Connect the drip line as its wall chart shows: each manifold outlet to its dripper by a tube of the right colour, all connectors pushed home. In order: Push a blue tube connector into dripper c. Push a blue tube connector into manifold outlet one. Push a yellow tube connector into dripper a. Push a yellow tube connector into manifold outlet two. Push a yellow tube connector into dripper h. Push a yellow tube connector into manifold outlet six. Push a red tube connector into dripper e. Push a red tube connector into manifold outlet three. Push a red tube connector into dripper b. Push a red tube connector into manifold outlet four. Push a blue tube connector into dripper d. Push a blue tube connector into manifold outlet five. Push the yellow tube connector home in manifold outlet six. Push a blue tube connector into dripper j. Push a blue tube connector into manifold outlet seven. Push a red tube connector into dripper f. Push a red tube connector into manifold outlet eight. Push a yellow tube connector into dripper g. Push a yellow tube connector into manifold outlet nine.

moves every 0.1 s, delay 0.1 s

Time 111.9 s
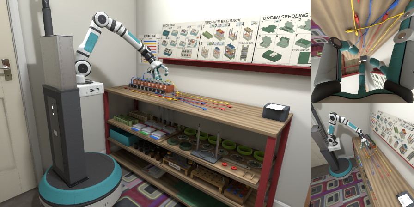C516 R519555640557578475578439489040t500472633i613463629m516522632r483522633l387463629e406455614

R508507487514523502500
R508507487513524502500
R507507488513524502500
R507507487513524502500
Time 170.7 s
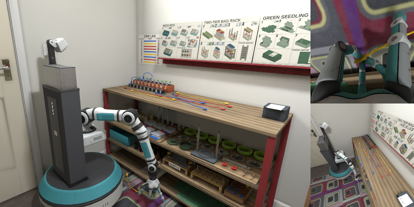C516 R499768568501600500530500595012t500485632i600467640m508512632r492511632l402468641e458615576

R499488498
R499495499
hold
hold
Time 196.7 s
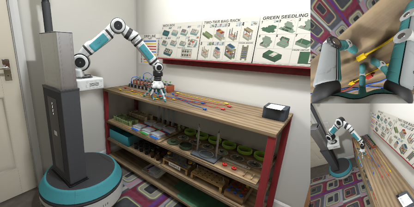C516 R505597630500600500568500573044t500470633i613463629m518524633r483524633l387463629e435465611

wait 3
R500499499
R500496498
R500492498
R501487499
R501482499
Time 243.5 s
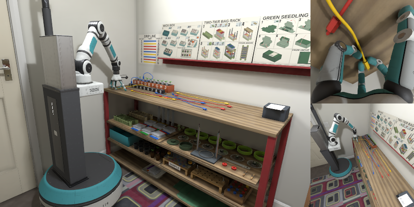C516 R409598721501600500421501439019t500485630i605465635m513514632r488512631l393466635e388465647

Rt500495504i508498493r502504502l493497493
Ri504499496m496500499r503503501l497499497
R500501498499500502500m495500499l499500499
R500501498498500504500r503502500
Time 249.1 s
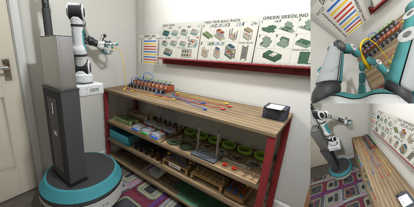C516 R403505712579534550476594474022t500481632i613464629m512515633r488515633l387463629e375447585

hold
Rr514500494
hold
hold
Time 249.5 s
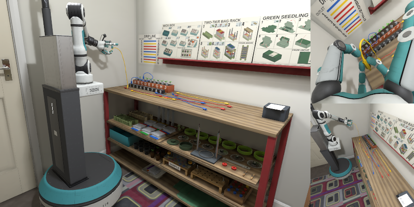C516 R403505712579534550476594474022t500481632i613464629m512515633r488515633l387463629e375447585

hold
hold
hold
R499501496
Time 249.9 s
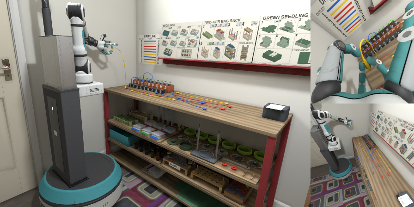C516 R403505712579534550476594474022t500481632i613464629m512515633r488515633l387463629e375447585

R498501493501500498500r515500495
R496501490503500496500
R494502488504500495500r515500494
R494503487504500495500m484499492
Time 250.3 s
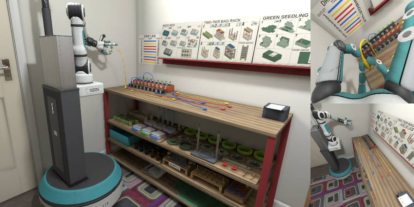C516 R401506710581530551480595477022t500481632i613464629m512515633r488516633l387463629e375448584

R494502487503500495500
R496503489503500496500
R497507492502500497500t500500501
R499512495m484498491
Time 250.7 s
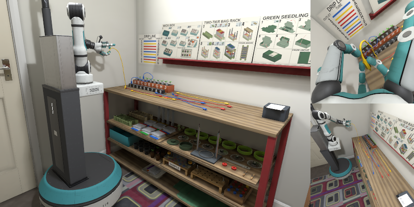C516 R399507706582522553486597481022t500481632i613464629m512515633r488516633l387463629e376448583

R499518498
R501523501r515499493
R505527503
R512528509498499501500
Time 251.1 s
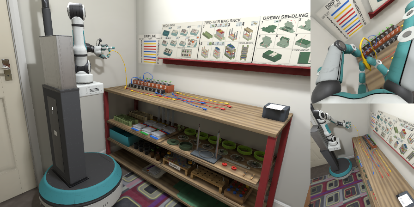C516 R398514706582521552487597481022t500482633i613464629m512515633r488515633l387463629e375447587

R519527516497498502500t500499500r516499493
R525524522498499502500m483499491
R529521527498500502500
R530518530498501502500
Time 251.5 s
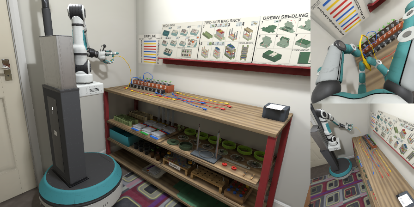C516 R407526714581525553485596478022t500482633i613464629m512515633r489515633l387463629e371447602

R530516532m483498491
R530515534500500501500
R529515535501500501500
R528514535
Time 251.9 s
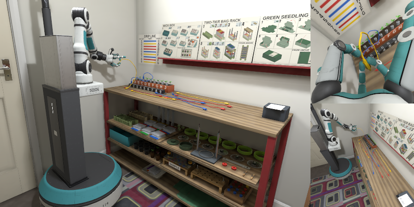C516 R421534729581528551482596476022t500481633i613464629m512515633r489515633l387463629e372450620

R527514536501500500500
R526514537502500499500
R525515537502500498500m482498491
R524515537502500498500
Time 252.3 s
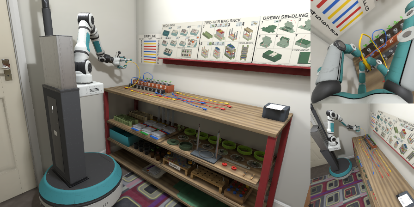C516 R433540745582526551483596478022t500481633i613464629m512515633r489515633l387463629e377457637

R524515537503499497500
R524516537504499496500
R524518536504499496500r517499493
R523520533504499496500
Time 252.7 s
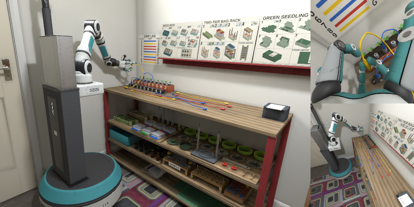C516 R444548761583521552487597482022t500481633i613464629m512515633r488515633l387463629e382468653

R523521529503500496500
R520520523503500496500
R516518516502499497500
R510513508501499498500r517498492
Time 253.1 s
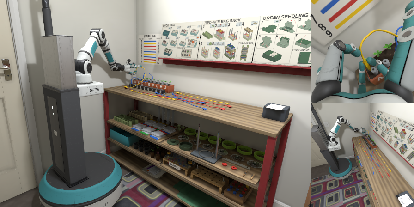C516 R454557773584514552492599485022t500481633i613464629m512515633r488516633l387463629e387480664

R505507503
R502503500
Rm481497490
hold
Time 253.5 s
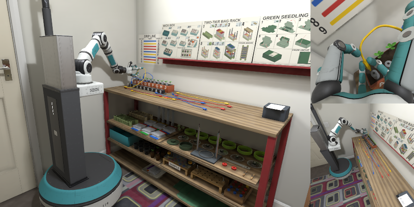C516 R456560775584513553494599485022t500481633i613464629m512515633r488516633l387463629e388482666

hold
hold
Rr517498491
R500499498
